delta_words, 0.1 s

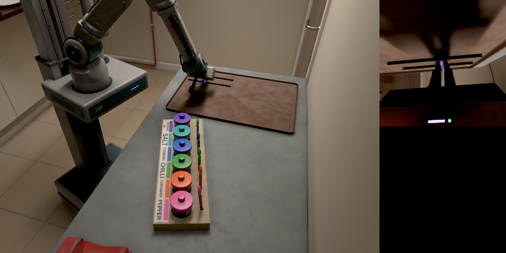R 67 650 1147, 24 66 71, -95 0 33, 6. Base. Camera 679, 0 63 77, 100 1 0

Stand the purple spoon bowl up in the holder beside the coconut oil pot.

R left 2 up 26 near 15 tipnear 6 ccw 4 tipleft 2 close 6 B500500500
